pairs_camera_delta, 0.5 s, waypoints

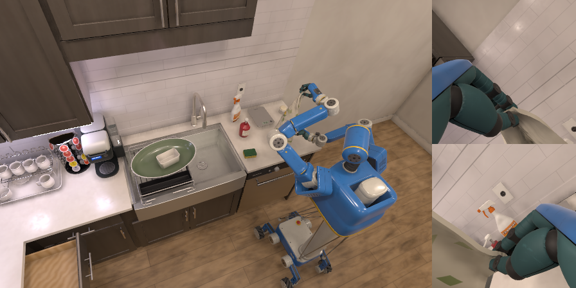R 532 -84 1855, -98 15 -9, -17 -76 62, 0, tips 15 38 125, 22 50 125, 5 48 125. L 503 -300 1490, -37 -4 93, 28 95 15, 0, tips 16 -38 124, 22 -53 126, 6 -52 126. Base. Camera 2475, 7 -64 -77

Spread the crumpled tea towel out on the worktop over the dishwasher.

R: position x=+24 y=-6 z=+0 rotation rx=+0.6 ry=-5.6 rz=-6.2 thumb thumb_x=+5 thumb_y=+40 thumb_z=-21 index index_x=-4 index_y=-28 index_z=-16 middle middle_x=+0 middle_y=-12 middle_z=-7 | L: position x=-2 y=+2 z=+4 rotation rx=-0.7 ry=+0.5 rz=-0.1 thumb thumb_x=+5 thumb_y=-38 thumb_z=-21 index index_x=-4 index_y=+28 index_z=-15 middle middle_x=-1 middle_y=+14 middle_z=-8
